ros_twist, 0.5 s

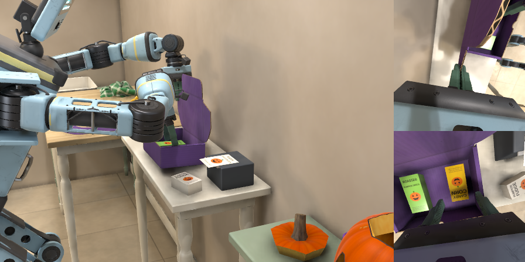R 538 -104 97, 19 -9 -98, -2 -100 9, 74. L 649 115 184, -1 -22 -97, -100 4 0, 2. Base. Camera 88 -1473 584, 35 88 -30, 93 -38 -2

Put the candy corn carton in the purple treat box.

right_twist: {linear: {x: -0.022, y: -0.202, z: 0.013}, angular: {x: 0.09, y: 0.21, z: 0.33}}
right_gripper: {position: 0.098}
left_twist: {linear: {x: 0.000, y: 0.001, z: -0.001}, angular: {x: 0.00, y: 0.00, z: 0.00}}
left_gripper: {position: 0.001}
cmd_vel: {linear: {x: 0.000, y: 0.000}, angular: {z: 0.000}}
